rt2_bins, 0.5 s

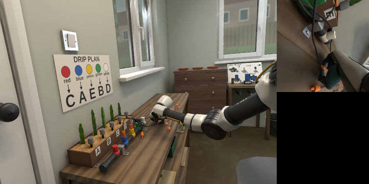R 611 -618 1, -10 -56 -82, 98 -18 0, 2, tips 18 33 106, 18 58 108, 6 43 69, -10 40 61, -21 40 55. Base. Camera 219 345 409, 48 -86 -18, -88 -47 -8

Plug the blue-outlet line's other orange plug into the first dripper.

0 129 128 137 128 128 128 255 129 133 124 129 123 123 128 128 125 128 128 126 127 129 126 128 128 128
